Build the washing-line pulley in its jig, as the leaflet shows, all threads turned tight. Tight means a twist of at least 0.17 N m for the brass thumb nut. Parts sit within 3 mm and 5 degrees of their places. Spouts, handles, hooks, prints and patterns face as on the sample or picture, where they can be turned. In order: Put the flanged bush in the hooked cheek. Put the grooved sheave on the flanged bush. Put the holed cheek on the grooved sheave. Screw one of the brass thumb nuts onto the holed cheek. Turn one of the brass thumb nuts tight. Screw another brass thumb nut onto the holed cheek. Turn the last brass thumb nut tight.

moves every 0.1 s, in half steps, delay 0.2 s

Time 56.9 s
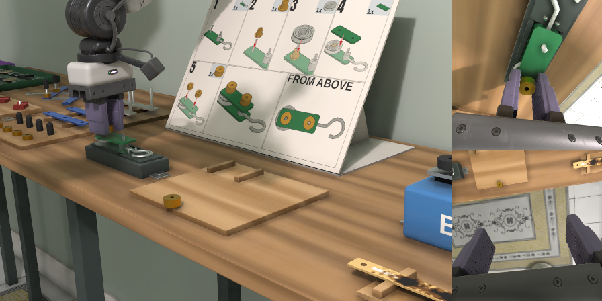C516 R480500396528592529568503427094e388472368 L450562497500600500421500438020e507474539

L500502498500618500500
L500502498500618500500
L500502498500620500500
L500502498500618500500
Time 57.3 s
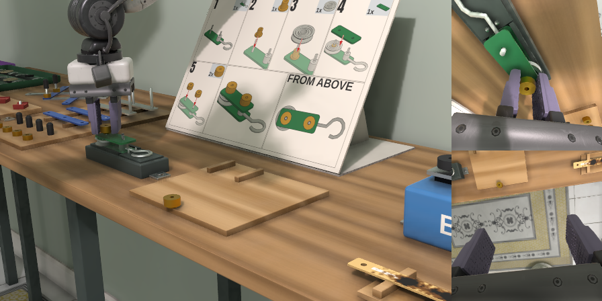C516 R480500396528592529568503427094e388472368 L450562497500600500405500532020e513473527

L500502498500618500500
L500502498500612500510
L500502498500576500508
L500502498500534500500
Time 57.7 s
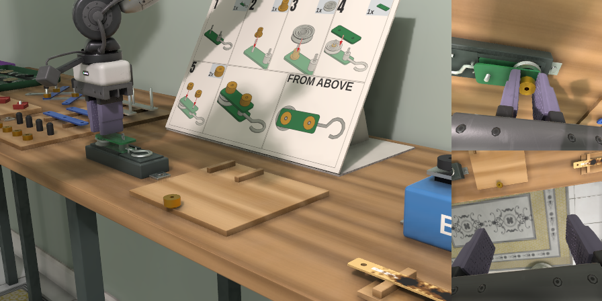C516 R480500396528592529568503427094e388472368 L450562497500600500453500588020e518472511

L500502498500506500500
L500502498500484500500
L498500500500442500500
L498500502500404500500
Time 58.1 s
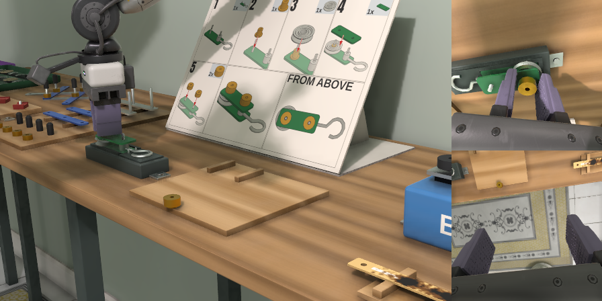C516 R480500396528592529568503427094e388472368 L451562497500600500462500592028e518472508

L498500502500384500500
L500500500498380500500
L500500500498382500500
L500500502500382500500
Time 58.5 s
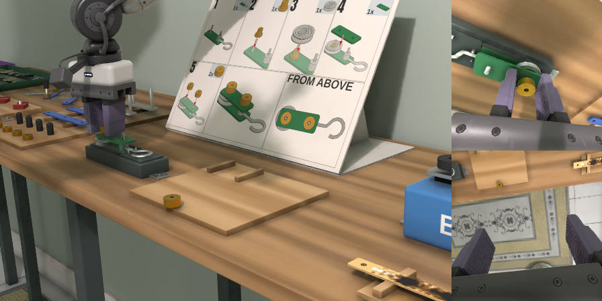C516 R480500396528592529568503427094e388472368 L450562497500600500407500537028e514473524

L500500500500380500500
L500500500500380498500
L500500500500382498500
L500500500498382500500
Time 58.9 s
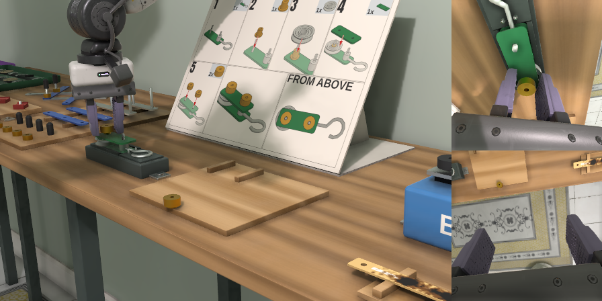C516 R480500396528592529568503427094e388472368 L450562497500600500413500451028e508474537

L500500500498382500500
L500500500500382500500
L498500498500380500500
L500500500500380500500
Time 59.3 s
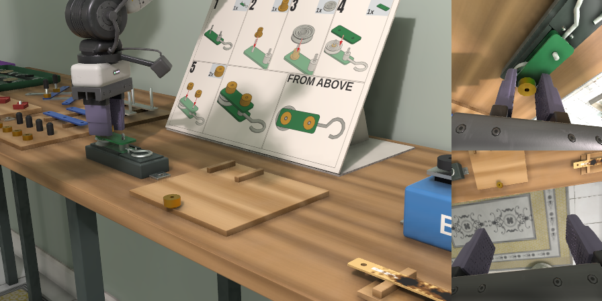C516 R480500396528592529568503427094e388472368 L450562497500600500495500400028e499474547

L500500500500382500500
L498500500500382500500
L498500500500382498500
L500500500500382498500
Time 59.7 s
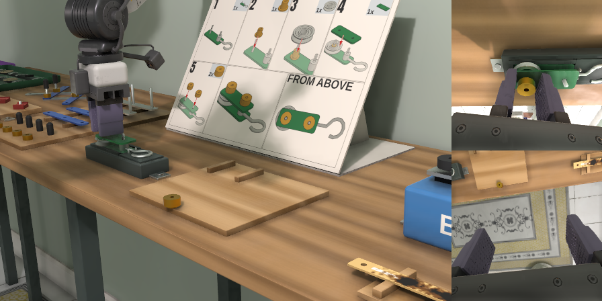C516 R480500396528592529568503427094e388472368 L450562497500600500575501434028e489475556

L500500500498380500500e436500532
L500500500498380500500
L500500500500382500500
L498500500500382500500
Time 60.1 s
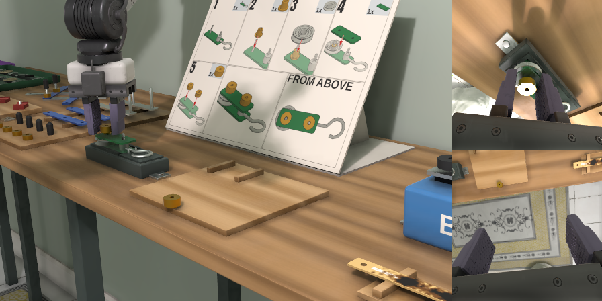C516 R480500396528591529568503427094e388472368 L450562497500600500600500506028e474475564

L498500500500382498500
L500500500500380498485
L500500500500380500500
L500500500500390500500e390498491
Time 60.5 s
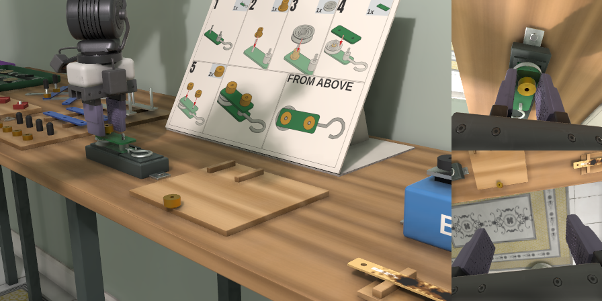C516 R480500396528592529568503427094e388472368 L450562497500600500558500582028e452475568

L500500500500432500500
L500500500500476498500
hold
L500500500500502500492
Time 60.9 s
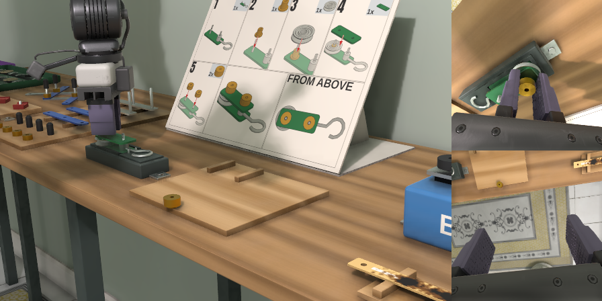C516 R480500396528592529568503427094e388472368 L450562497500600500508500600020e436474566

hold
hold
L500500498500550500500
L500500498500600500500
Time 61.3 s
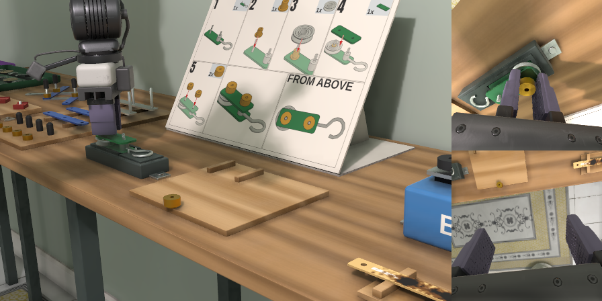C516 R480500396528592529568503427094e388472368 L450562497500600500509500600020e436474566

L502500498500618500500
L500500498500620500500e621500494
L498500498500620502500
L500500500500620502500
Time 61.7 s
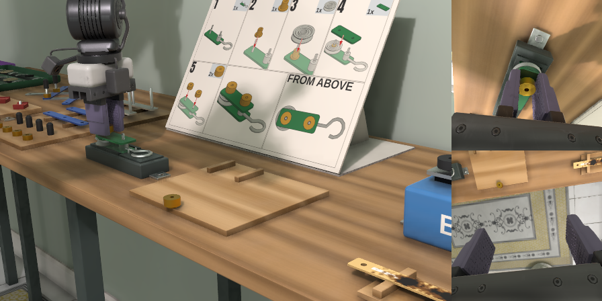C516 R480500396528592529568503427094e388472368 L450562497501600500578499563020e459475567

L500500500500620500500
L500500500500618500500
L500500498500618500500
L500500498500618500500
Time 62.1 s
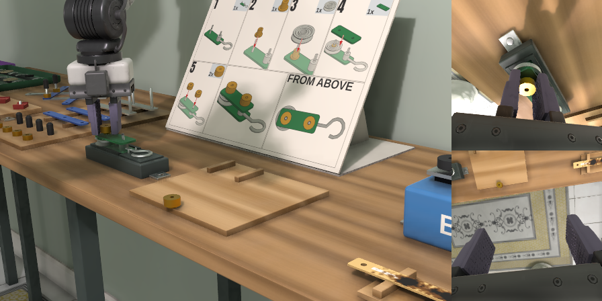C516 R480500396528592529568503427094e388472368 L450562497500600500595500467020e479475561

L500500498500618500500
L500500500500618500500
L500500500500620500500
L500500500500620500500
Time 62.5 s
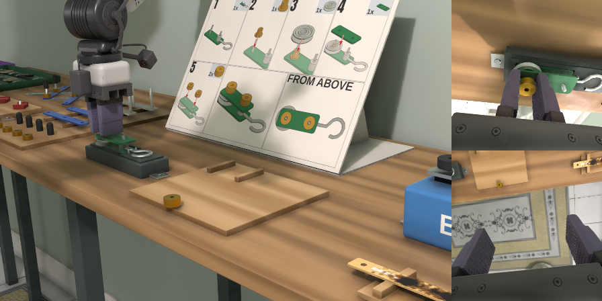C516 R480500396528592529568503427094e388472368 L450562497500600500534500406020e493474553

L500500498500618500500
L500500498500618500500
L500500498500618500500
L500500500500620500500
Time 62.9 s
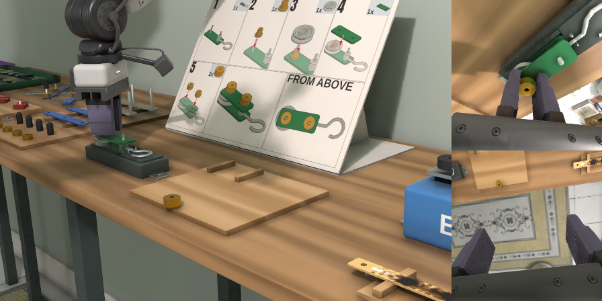C516 R480500396528592529568503427094e388472368 L450562497500600500448500414020e502474544

L500500500500620500500
L500500500500618500500
L500500498500620500500e534498436
L500500498500620500500
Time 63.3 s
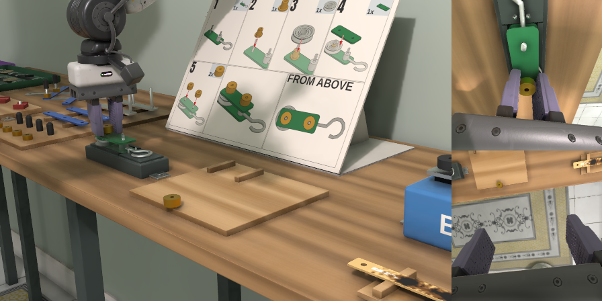C516 R480500396528592529568503427094e388472368 L450562497500600500403500476020e510473533

L500500498500618500500
L498500498500618500500
L498500498500620500500
L498500498500612500510
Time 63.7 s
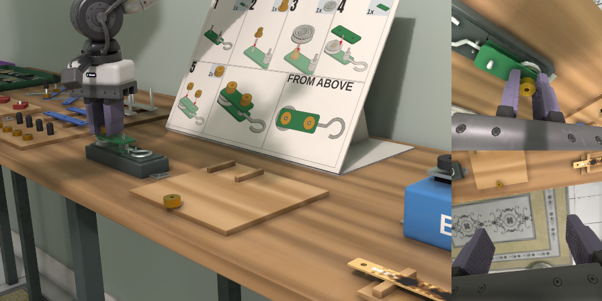C516 R480500396528592529568503427094e388472368 L450563497500600500428500569020e516473518

L500500498500574500508
L500500498498534500500
L500500498498506500500
L498500500500484500500
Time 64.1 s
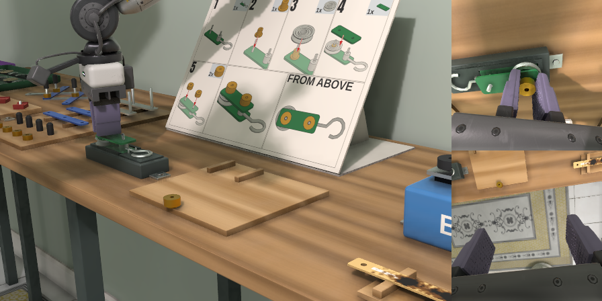C516 R480500396528592529568503427094e388472368 L450563497500600500467500594027e518472506

L498500502500440500500
L498500502500402500500
L500500502500384500500
L500500500500380500500
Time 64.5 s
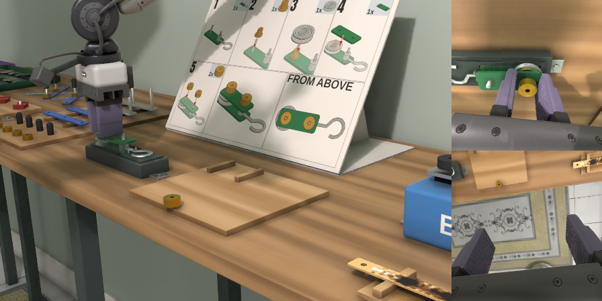C516 R480500396528591529568503427094e388472368 L450563497500600500425500566028e517472515

L500500500498382500500
L500500500498382500500
L500500500500380500500
L500500500500380500500
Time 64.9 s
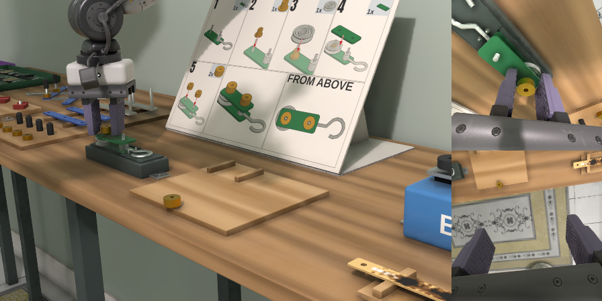C516 R480500396528591529568503427094e388472368 L450563497500600500400500493028e511473530

L500500500498382500500
L500500500498382500500
L500500500500382500500
L500500500500382500500
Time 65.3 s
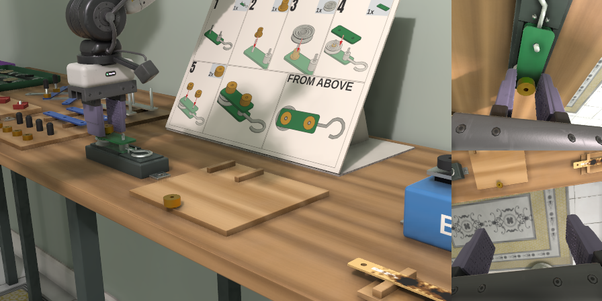C516 R480500396528592529568503427094e388472368 L450563497500600500443500418028e504474542

L500500500500380500500
L500500500500380498500
L498500500500382498500
L498500500498382500500
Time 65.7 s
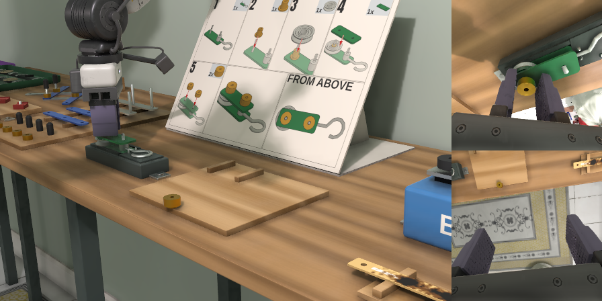C516 R480500396528591529568503427094e388472368 L450563497500600500539500408028e495474552

L500500500498382500500
L500500500500382500500
L498500500500380500500
L498500500500380500500
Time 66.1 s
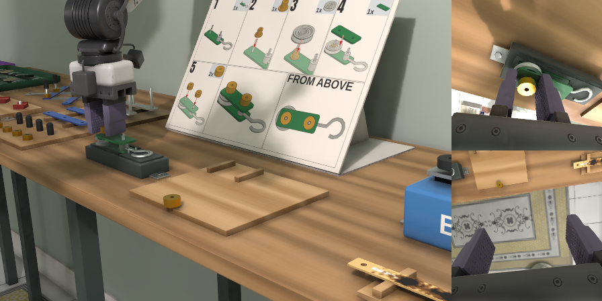C516 R480500396528591529568503427094e388472368 L450563497500600500592500461028e482475560

L500500500500382500500
L500500500500382500500e412500523
L500500500500382498500
L500500500500380498485
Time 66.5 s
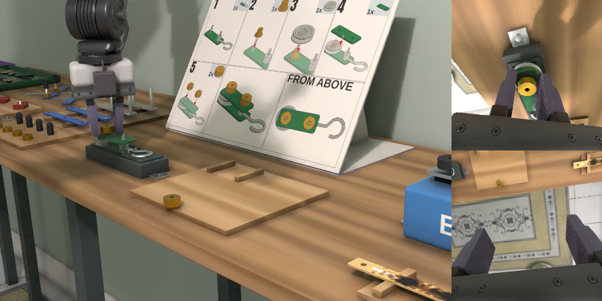C516 R480500396528592529568503427094e388472368 L450563497499600500588501548028e464475566

L498500500500382500500
L500500500500390500500e392498491
L500500500500432498500
L500500500500476498500
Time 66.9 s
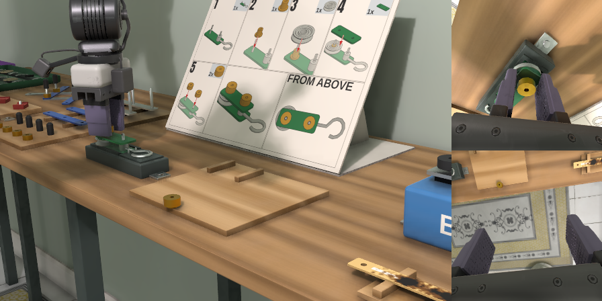C516 R480500396528592529568503427094e388472368 L450563497499600500519500598024e440475567

hold
hold
hold
hold
L500500498500550500500
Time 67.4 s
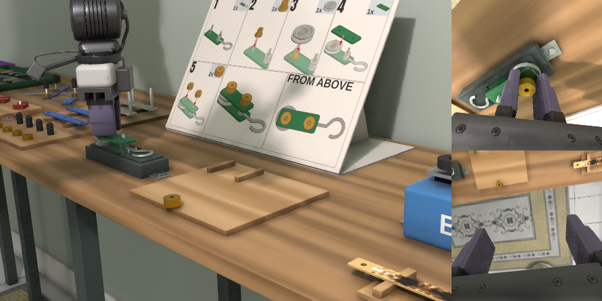C516 R480500396528592529568503427094e388472368 L450563497500600500509500600021e437474566

L500500498500600500500
L502500498500618500500
L500500498500620500500
L500500498500620502500e615500483
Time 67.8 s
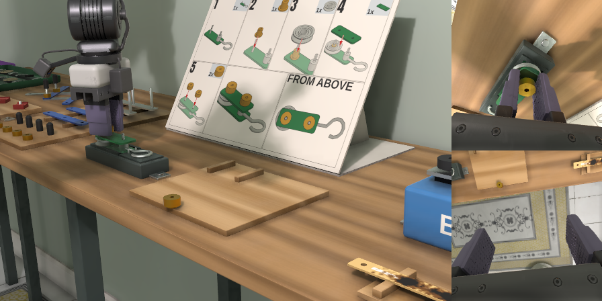C516 R480500396528592529568503427094e388472368 L450563497501600500570499571021e453475567

L500500498500620502500
L500500498500620500500
L500500498500618500500
L500500498500618500500
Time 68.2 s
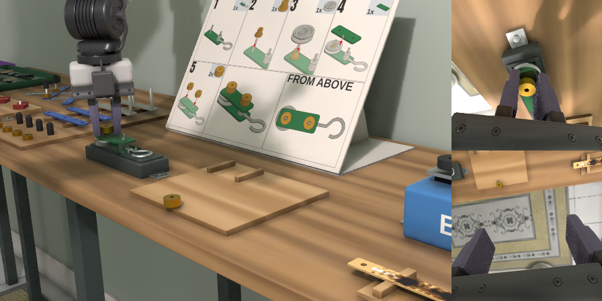C516 R480500396528592529568503427094e388472368 L450563497500600500600500500021e475475563

L500500498500620500500
L498500498500620500500
L498500498500620500500
L498500498500620500500
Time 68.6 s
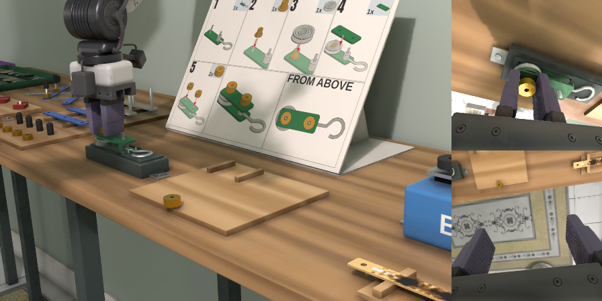C516 R480500396528592529568503427094e388472368 L450563497500600500563500422021e490475555

L498500500500618500500
L498500500500620502500
L498500500500620502500
L498500500500620500500
